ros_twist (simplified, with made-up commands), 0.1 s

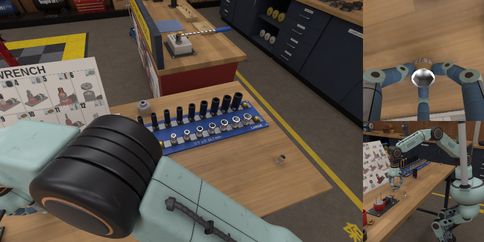R 322 524 23, 0 0 -100, 71 70 0, 30, tips 0 -24 146, 20 12 146, -19 11 146. Base. Camera 52 185 565, 62 -21 -75, -32 -95 0

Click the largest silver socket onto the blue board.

twist: {linear: {x: 0.000, y: 0.001, z: -0.009}, angular: {x: 0.00, y: 0.00, z: 0.00}}
gripper: {position: 0.012}
thumb: {thumb_x: 0.000, thumb_y: 0.098, thumb_z: -0.052}
index: {index_x: -0.121, index_y: -0.069, index_z: -0.074}
middle: {middle_x: 0.117, middle_y: -0.063, middle_z: -0.080}
cmd_vel: {linear: {x: 0.000, y: 0.000}, angular: {z: 0.00}}
